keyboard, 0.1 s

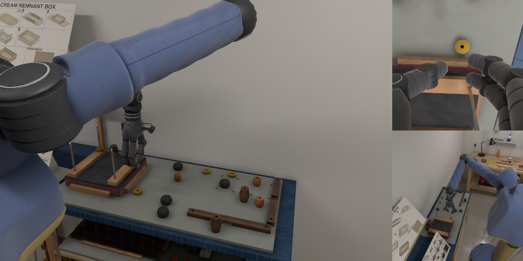R -229 636 1111, 0 100 0, -31 0 -95, 27, tips 0 -26 177, 15 23 178, -15 23 178. Base. Camera 801, 0 41 91, 100 -1 0

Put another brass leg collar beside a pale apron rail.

> f13 s2 z17
